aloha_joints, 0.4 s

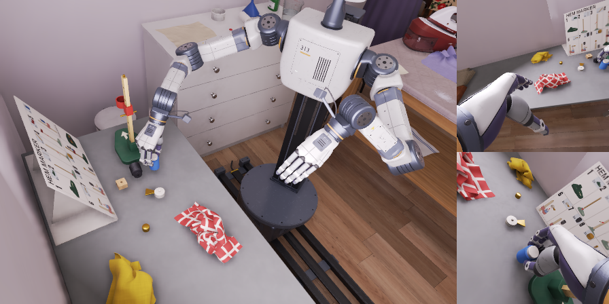R joints 54 48 -54 81 53 -59 22, 670 -326 61, 0 0 -100, 100 10 0, 30, tips 15 24 124, 24 69 125, 6 68 125, -10 40 60, -21 39 54. L joints 64 36 -35 102 62 -90 43, 596 142 287, -6 -33 -94, -99 16 0, 96, tips 15 12 123, 21 -106 124, 4 -106 125, -13 -107 122, -28 -104 102. Torso joints 694. Base. Camera 1312 289 991, -64 -32 -70, -53 84 10
[1.111, 0.624, -0.615, 1.787, 1.083, -1.575, 0.756, 1.00, 0.015, 0.012, 0.123, 0.021, -0.106, 0.124, 0.004, -0.106, 0.125, -0.013, -0.107, 0.122, -0.028, -0.104, 0.102, 0.941, 0.842, -0.934, 1.418, 0.922, -1.032, 0.389, 0.31, 0.015, 0.024, 0.124, 0.024, 0.069, 0.125, 0.006, 0.068, 0.125, -0.010, 0.040, 0.060, -0.021, 0.039, 0.054, 0.694, 0.000, 0.000, 0.000]

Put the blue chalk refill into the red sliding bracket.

[1.108, 0.625, -0.615, 1.789, 1.082, -1.573, 0.757, 1.00, 0.015, 0.012, 0.123, 0.021, -0.106, 0.124, 0.004, -0.106, 0.125, -0.013, -0.107, 0.122, -0.028, -0.104, 0.102, 0.969, 1.011, -0.889, 1.656, 0.984, -1.161, 0.498, 0.15, 0.016, 0.034, 0.122, 0.023, 0.063, 0.124, 0.007, 0.064, 0.123, -0.010, 0.041, 0.057, -0.021, 0.040, 0.052, 0.696, 0.000, 0.000, 0.000]
